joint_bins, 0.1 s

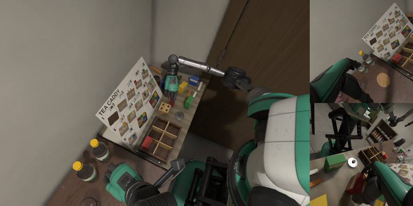R joints 59 56 -46 74 104 -103 -101, 471 -339 75, 0 0 -100, -43 90 0, 46, tips 15 5 125, 15 88 125, 6 44 74, -10 40 66, -21 39 59. L joints 64 56 -22 129 72 -104 36, 429 205 310, 0 0 -100, -96 27 0, 96, tips 15 12 123, 21 -106 124, 4 -106 125, -13 -107 122, -28 -104 102. Torso joints 238. Base. Camera 346 254 848, 21 -53 -82, -90 -42 4

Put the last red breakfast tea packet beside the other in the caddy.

128 128 128 128 128 128 128 116 128 130 128 128 126 128 128 128 128 128 128 128 128 128 128 128 128 128 128 128 128 128 255 128 128 128 128 128 128 128 128 128 128 128 128 128 128 128 128 128 128 128
